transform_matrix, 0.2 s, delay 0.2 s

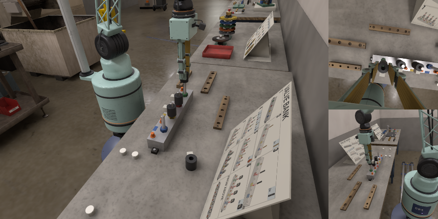R -69 -461 178, 0 0 -100, -100 -1 0, 38. Base. Camera -866 -736 582, 72 36 -59, 40 -91 -7
matrix: 0.007 -1.000 0.000 -0.069 -1.000 -0.007 0.002 -0.461 -0.002 0.000 -1.000 0.178; gripper: 0.038
base: 0.000 0.000 0.000

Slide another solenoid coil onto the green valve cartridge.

matrix: 0.008 -1.000 0.000 -0.070 -1.000 -0.008 0.003 -0.462 -0.003 0.000 -1.000 0.170; gripper: 0.000
